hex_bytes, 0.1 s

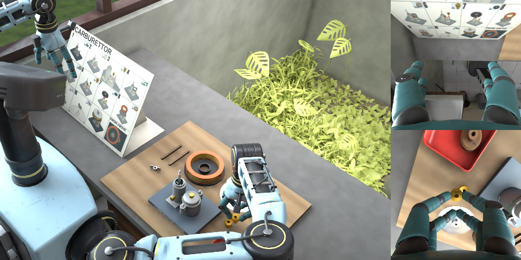R 158 978 705, 1 100 0, -98 1 22, 16, tips 19 -15 130, 19 17 131, -19 7 127, -19 -6 127. L -392 779 1077, 0 100 0, 73 0 -69, 112, tips 19 66 131, 19 -66 131, -19 -66 131, -19 66 131. Base. Camera 1054, 3 69 72, 100 -4 0

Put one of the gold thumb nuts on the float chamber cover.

7868F177D7FF7FE7B1FCE800800800800800800800800800800800800800800800800800800000800800800800800800800800800800800800800800800
